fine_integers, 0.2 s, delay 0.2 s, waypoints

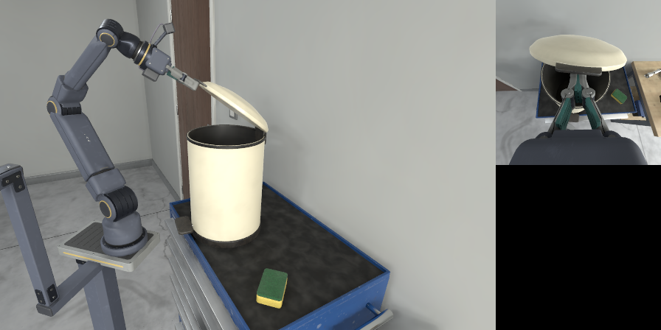R 284 156 499, 66 53 -53, 68 -73 12, 0. Camera 645 -592 589, -23 90 -38, 96 26 3
28364,15636,49886,-23298,-10080,-13600,0

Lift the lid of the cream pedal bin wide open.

34511,20408,56735,-21919,-11786,-15597,0
